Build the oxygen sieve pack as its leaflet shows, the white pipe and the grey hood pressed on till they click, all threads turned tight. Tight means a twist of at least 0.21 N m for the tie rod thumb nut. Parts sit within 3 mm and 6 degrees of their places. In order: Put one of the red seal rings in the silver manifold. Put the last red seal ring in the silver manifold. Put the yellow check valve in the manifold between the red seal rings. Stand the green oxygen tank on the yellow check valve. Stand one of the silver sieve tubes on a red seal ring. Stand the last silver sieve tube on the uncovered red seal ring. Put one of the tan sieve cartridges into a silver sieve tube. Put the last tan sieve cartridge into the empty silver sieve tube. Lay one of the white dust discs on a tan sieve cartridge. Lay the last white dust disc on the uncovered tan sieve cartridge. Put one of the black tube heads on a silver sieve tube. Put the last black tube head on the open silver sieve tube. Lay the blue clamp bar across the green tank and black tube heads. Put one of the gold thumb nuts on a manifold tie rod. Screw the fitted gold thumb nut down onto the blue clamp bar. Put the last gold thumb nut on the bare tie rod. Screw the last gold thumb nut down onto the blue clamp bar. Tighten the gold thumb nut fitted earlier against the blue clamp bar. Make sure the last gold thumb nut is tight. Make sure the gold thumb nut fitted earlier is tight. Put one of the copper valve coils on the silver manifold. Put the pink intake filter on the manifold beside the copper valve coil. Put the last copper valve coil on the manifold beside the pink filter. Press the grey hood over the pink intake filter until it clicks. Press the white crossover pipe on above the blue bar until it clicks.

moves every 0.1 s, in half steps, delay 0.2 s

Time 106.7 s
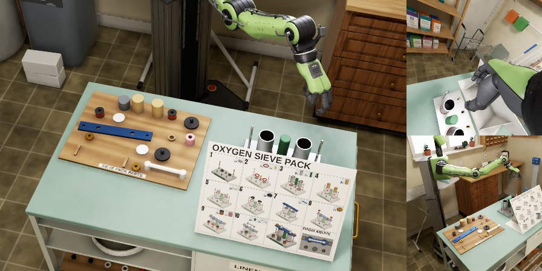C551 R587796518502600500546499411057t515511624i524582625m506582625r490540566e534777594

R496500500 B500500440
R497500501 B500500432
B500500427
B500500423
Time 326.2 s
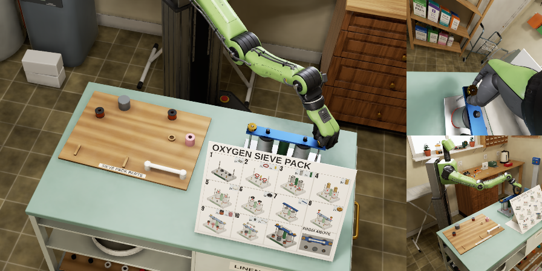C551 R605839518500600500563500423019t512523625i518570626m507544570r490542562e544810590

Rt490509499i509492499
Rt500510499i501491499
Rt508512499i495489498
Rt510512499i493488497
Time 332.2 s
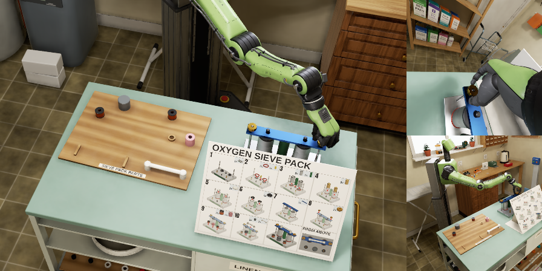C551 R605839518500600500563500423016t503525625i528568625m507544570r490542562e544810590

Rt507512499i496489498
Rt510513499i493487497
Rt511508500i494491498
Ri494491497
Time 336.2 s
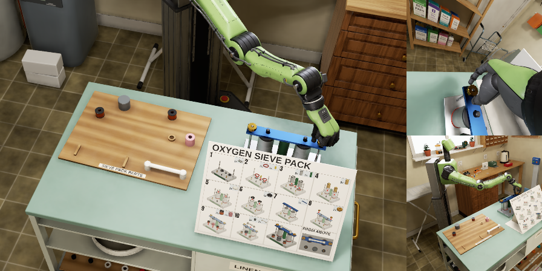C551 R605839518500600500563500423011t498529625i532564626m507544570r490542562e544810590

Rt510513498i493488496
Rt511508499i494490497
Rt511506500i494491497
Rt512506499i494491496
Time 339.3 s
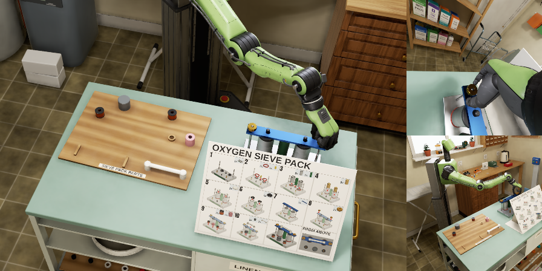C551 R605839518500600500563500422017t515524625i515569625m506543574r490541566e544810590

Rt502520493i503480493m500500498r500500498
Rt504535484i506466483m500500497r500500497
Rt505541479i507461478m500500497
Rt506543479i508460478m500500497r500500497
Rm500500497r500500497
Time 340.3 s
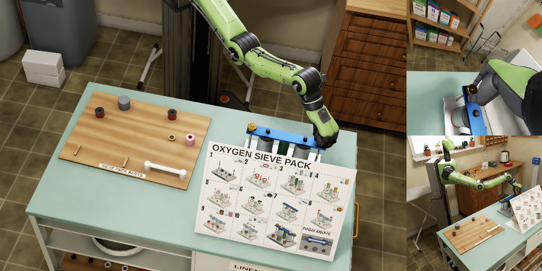C551 R605839518500600500563500423011t514529624i515565625m506543567r490541559e544810590

hold
Ri508459478
hold
hold
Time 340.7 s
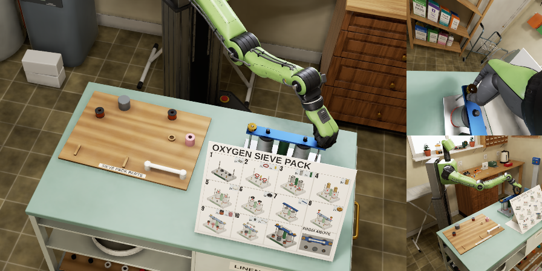C551 R605839518500600500563500423011t518529624i515566625m506543567r490542558e544810590

hold
hold
hold
R498500499500502500500
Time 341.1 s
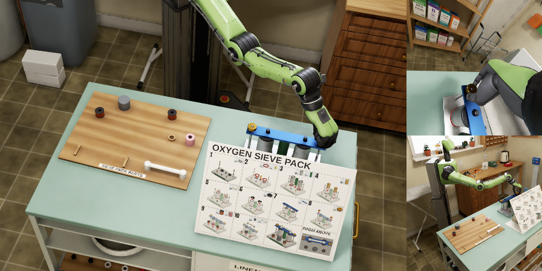C551 R604839518500600500563500423011t519529624i516566625m506543567r490542558e544810590

R495500496
R497500497500502500500
hold
hold
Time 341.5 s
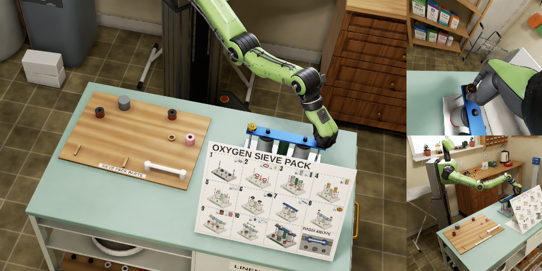C551 R604839517500600500563500422011t520529624i516566625m506543567r490542558e544811590

R499500497t507541479
hold
hold
Rt502540480
Rt500540480
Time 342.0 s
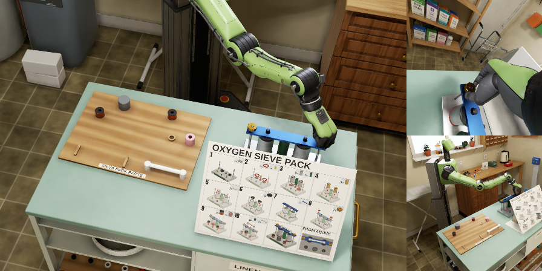C551 R603840517500600500563500422009t524530624i515564624m506543566r490542558e543811590

Rt498540479i507462479
hold
hold
hold
Rt501521492i504479492
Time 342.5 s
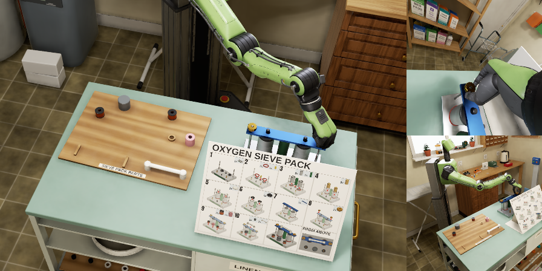C551 R603840517500600500562500422009t522530624i515564624m506543566r490542558e543811590

Rt500499500i500499500
Rt500499500i500501500
Rt499499500i499503500
Rt500499500i500504500
Rt499494500i500506500m500500502r500499502
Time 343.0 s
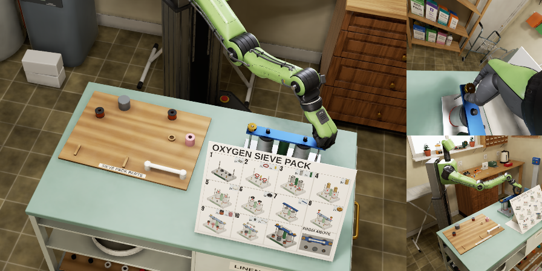C551 R604839517500600500562500422014t522526624i515566625m506543566r490542558e544810590

Rt495494500i500507500r500499505
Rt494495500i500503500m500500506r500499506
Rt495499500
Rt497501500m500500504r500500503
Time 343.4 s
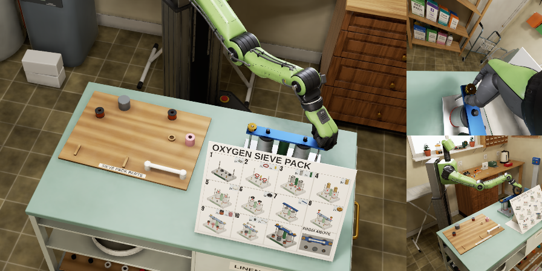C551 R604839517500600500563500422023t518520624i515573625m506543569r490540563e544810590

Rm500500502
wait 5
R500502500
Rt499500501
hold
hold
R496480500500502500500t499501500i499499501
R488458502
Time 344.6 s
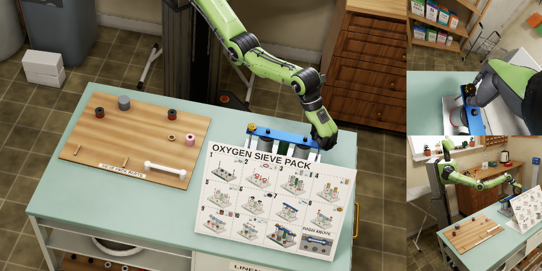C551 R604839517500600500563500422021t515522625i515573625m506543574r490540566e544810590

R468452509498506499500t500500499i500499500
R446466517500510500500
R427484520500514500500
R416494520500516500500
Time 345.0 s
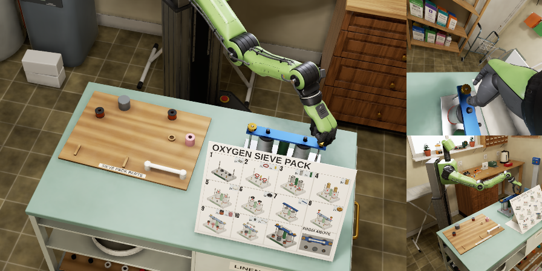C551 R599832518500600500560500420020t515522624i515572625m506543574r490540566e541814590

R409504524502520501500
R403506526502522501500
R401508527502524501500
R401512527502528501500
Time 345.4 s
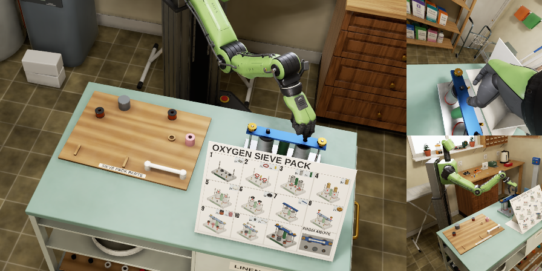C551 R582831523501600500549499413021t515522624i515572625m506543574r490540566e531825592

R402514525502530501500
R404512524502530501500
R418508521500526500500
R438506516500522500500
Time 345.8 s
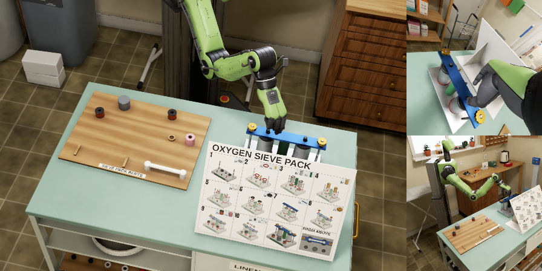C551 R561833528501600500531500405021t515522624i515572625m506543574r490540566e517835594

R466504510
R488502502501504503500
hold
hold
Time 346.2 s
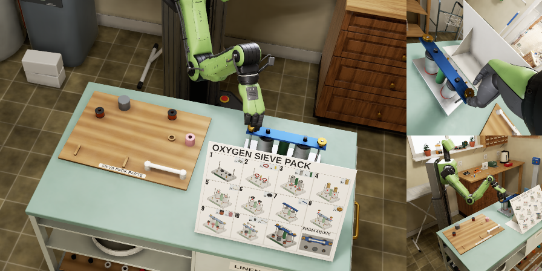C551 R551834531501600499519499402021t515522624i515572625m506543574r490540566e511837595

R498510499
R498520499
R500526500
R502524501500500500500
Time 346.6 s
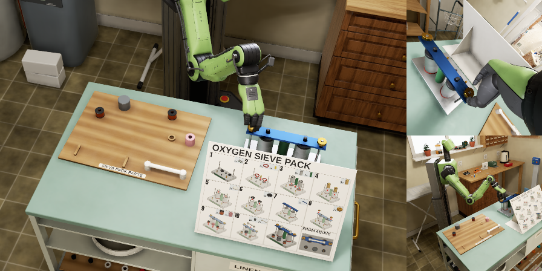C551 R550836531500600500519500402021t515522624i515572625m506543574r490540566e510838596

R502516501
hold
hold
Rt501503500i500497500
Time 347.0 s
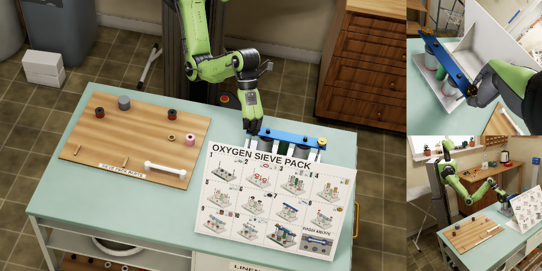C551 R551840531500600500519500402021t515522624i515572625m506543574r490540566e509839597

Rt501504500i500496500
Rt500504500
Rt500499500i500496500
Ri500496500
R500500500i500496500
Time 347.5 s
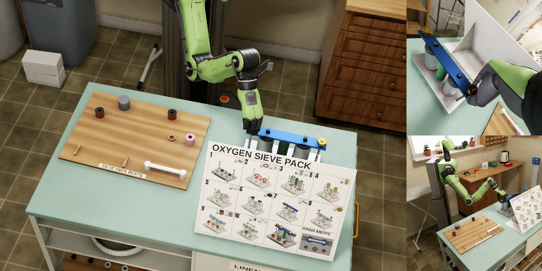C551 R551840531500600500519500402017t515524624i515568625m506543574r490540566e509839597

Ri500496500
Rt500506499i500495498
Rt501512498i501489497m500500497r500500497
Rt501517496i502484495
Rm500500497r500500497
Rt502517496i503483495m500500497r500500497
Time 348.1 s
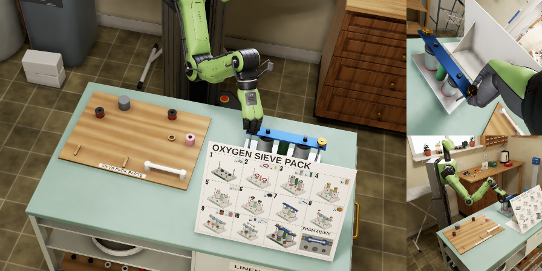C551 R551840531500600500519500402015t515524624i515565625m506543572r490541564e509839597

Rm500500497
Rm500500497r500500497
Rm500500497r500501497
hold
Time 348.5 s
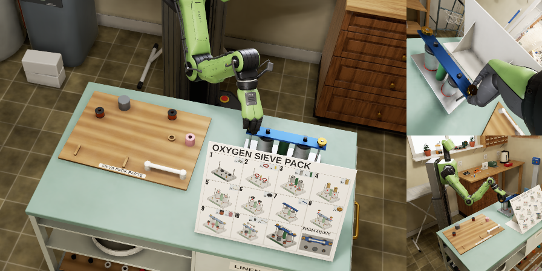C551 R550840531500600500519500402014t515525624i516565625m506543568r490541560e509839597

Rm500500497r500501498
hold
hold
Rm500501499r500501499
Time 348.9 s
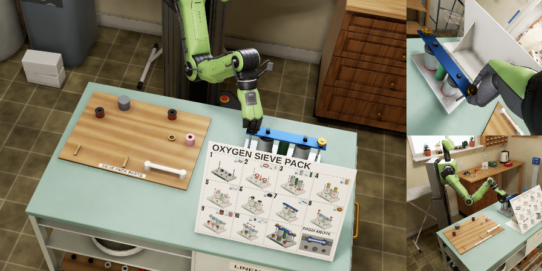C551 R550840531500600500519500402014t515525624i516565625m506543565r490542557e509839597

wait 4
R504500501
hold
hold
Rt501509498i501491498m500500501r500500501
Rt500496500i500504500m500500502r500499502
Rt498495500i502505500m500500503r500499503
Rt492497500i507503500m500500503
R502500501500500500500t486502500i513498500r500500502
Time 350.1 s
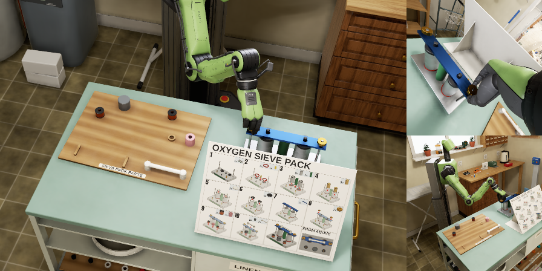C551 R551840531500600500519500402017t515524624i516567625m506544565r490542558e509839597

Rt485507500i515493500m500500502
Rt490509500i510490499r500500501
Rt500511500i501484498m500500502r500500501
Rt510515499i492478495r500500501
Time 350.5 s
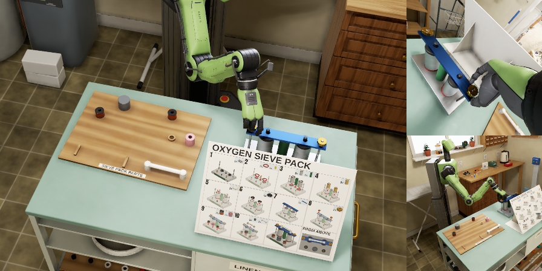C551 R550840530501600500519500402017t499526624i532571627m506544568r490542560e509839597

Rt514516498i488474493r500500501
R506500511t514509499i488477493
Rt514509499
Rt514509498m500500501r500500501
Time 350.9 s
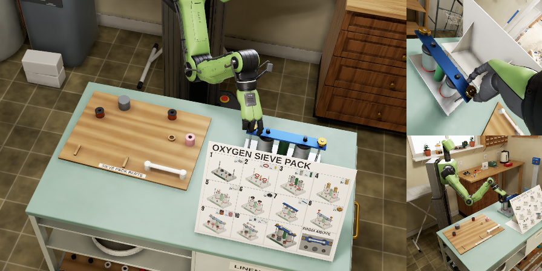C551 R550840530501600499518499402007t501534624i532568627m506544569r490542561e509839597

Rt514509497i493480492
Rt514510496i492480492
Rt515510496i493481492
Rt515511496i495482493
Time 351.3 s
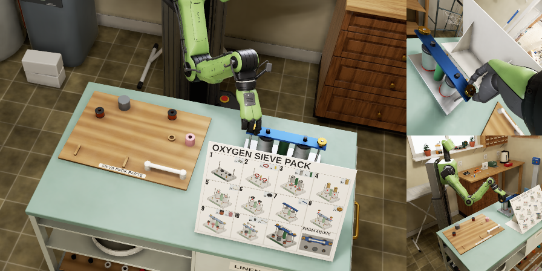C551 R549840530500600499518499402005t504534624i525564626m506544570r490542562e508839597

Rt516511496
Rt516512496i499484495
Rt512509498i501487496
Rt511500500i499497499
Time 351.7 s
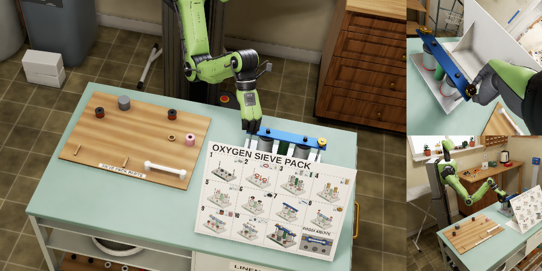C551 R550840530500600500519500402006t505532622i517562625m506544570r490542562e509839597

Rt511490501i498506500
Rt511490501i499507500
Rt507494501
hold
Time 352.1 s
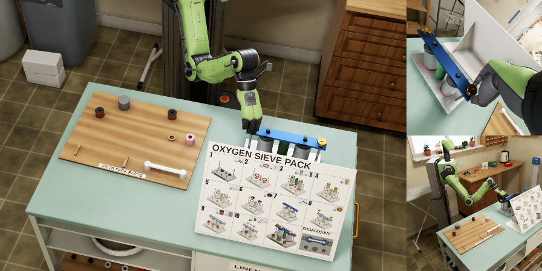C551 R551840531500600500519500402016t512524623i515566625m506544570r490542562e509839597

R496500499t499499500i501501500
Rt500501500i500501500
Rm500500501
Rt499502500i500501500m500500502r500499503
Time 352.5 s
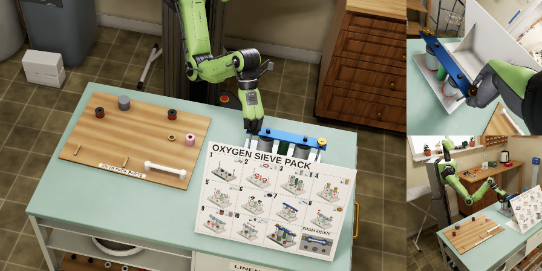C551 R551840531500600500519500402022t516520624i515570625m506544570r490542562e509839597

Ri500501500r500498504
R502500501t499498500i500503500m500500502
R501500503
R501498503m500500502
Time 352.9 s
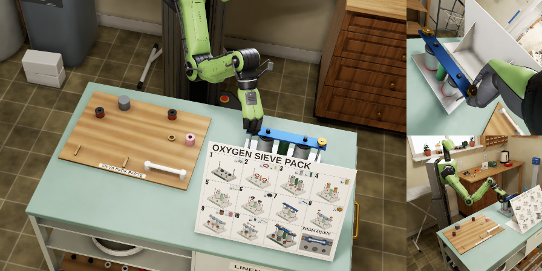C551 R551840531500600500519500402021t515522624i515571625m506544572r490540565e509839597

R499498502
hold
hold
Rt500501500
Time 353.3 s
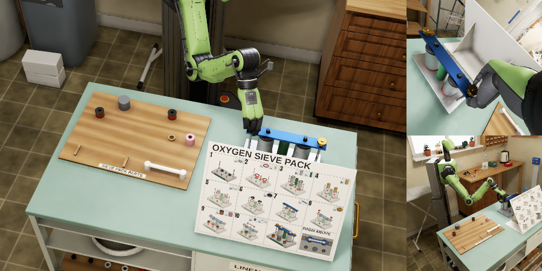C551 R551839531500600500519500402024t515520624i515574625m507544574r490540566e509839597

Rt500509500i500491500
Rt500512500i500489500
Rt500508500i500492500
Rt501512497i502488497m500499499r500500499
Rt503528489i505472488m500500497r500500497
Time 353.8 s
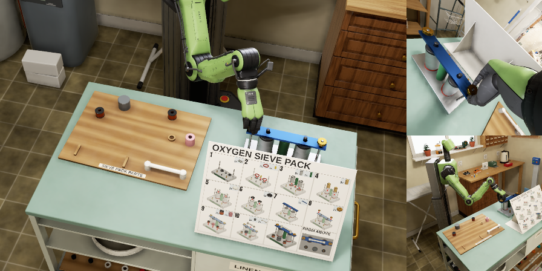C551 R551839532500600500519500402014t515526625i515567626m507544574r490540566e509839597

Rt506542479i508460478m500500497
Rm500500497r500500497
Rt506543479i507459478m500500497r500500497
Rt506542479i508460478m500500497
Rm500500497r500500497
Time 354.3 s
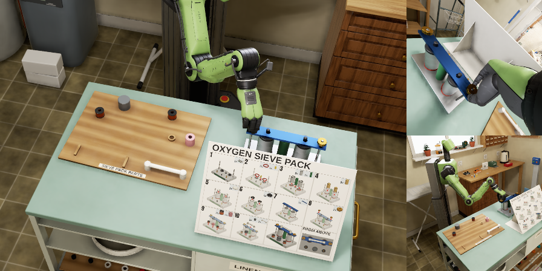C551 R550839532500600500519500402011t515529624i515565625m507544571r490540562e509839597

Rt508541479m500500497
Rt509541479
Rt510541479
Rt510541479
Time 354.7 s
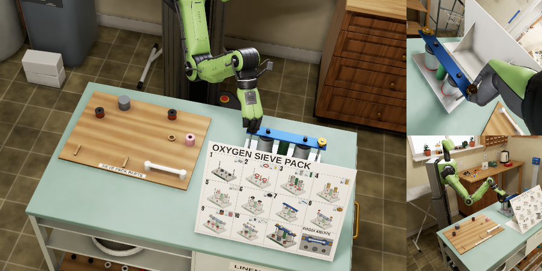C551 R550839532500600500519500402011t515529624i515565625m507544567r490540559e509839597

Rt510541479
hold
Rt507541479
hold
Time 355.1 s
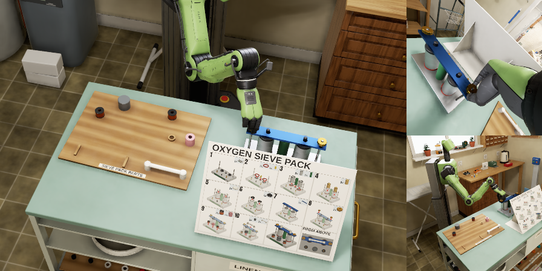C551 R550839532500600500519500402011t518529624i515565625m507544566r490540559e509839597

hold
hold
R498500499500504500500
R492500499500506500500
R493500497
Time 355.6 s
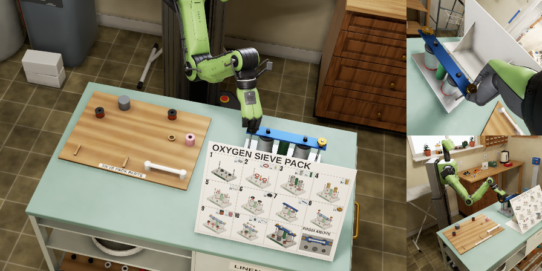C551 R550839531500600500518500402011t519529624i515565625m507544566r490540559e509839597

hold
hold
hold
Rt503540479
